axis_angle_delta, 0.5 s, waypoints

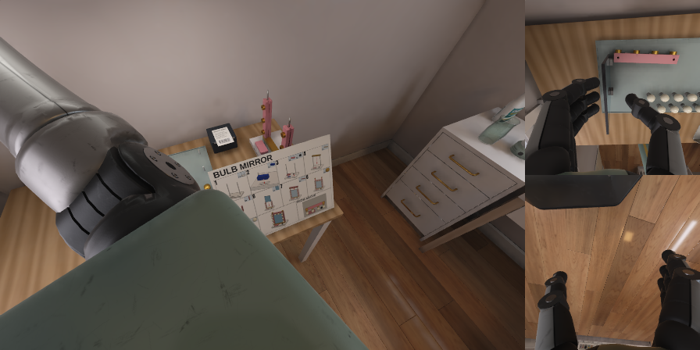R 91 -350 371, 0 -12 -99, 100 4 -1, 126, tips 0 -79 143, 23 77 145, 0 78 144, -23 78 145. L -117 871 1007, 0 2 -100, 90 -44 -1, 38, tips 0 29 145, 23 -27 147, 0 -27 147, -23 -27 147. Base. Head 49 53. Camera 99 58 1485, 40 45 -80, 75 -66 0

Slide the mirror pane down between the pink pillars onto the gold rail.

right position: 0.1 0.0 0.0; thumb: 0.0 -0.1 -0.1; index: 0.0 0.0 0.0; middle: 0.0 0.0 0.0; ring: 0.0 0.0 0.0
left position: -1.7 -0.7 -1.5; rotation: 0.17 0.54 0.83 7.1; gripper: 3.8; thumb: 0.0 0.0 0.0; index: 0.0 0.0 0.0; middle: 0.0 0.0 0.1; ring: 0.0 0.0 0.1
base: 0.1 0.0 0.0
head: -0.1 0.0
